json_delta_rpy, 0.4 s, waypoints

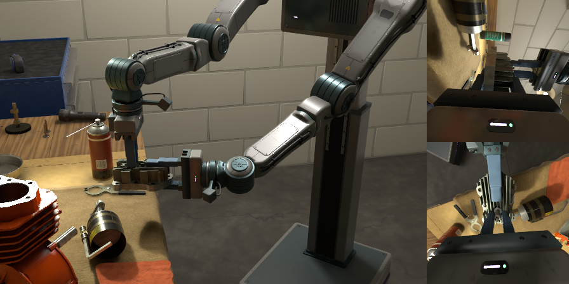R 813 -183 161, -1 0 -100, 85 52 0, 18. L 790 -143 124, 49 -87 -1, 0 -1 100, 46. Camera 1632 598 709, -76 -51 -41, -56 83 -1

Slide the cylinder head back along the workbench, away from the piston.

{"right": {"position": {"x": -1.3, "y": -0.6, "z": 1.3}, "rotation": {"roll": 0.0, "pitch": -0.2, "yaw": 48.4}}, "left": {"position": {"x": -0.7, "y": 0.2, "z": 1.8}, "rotation": {"roll": -0.3, "pitch": -0.2, "yaw": 0.0}, "grip": 0.32}}
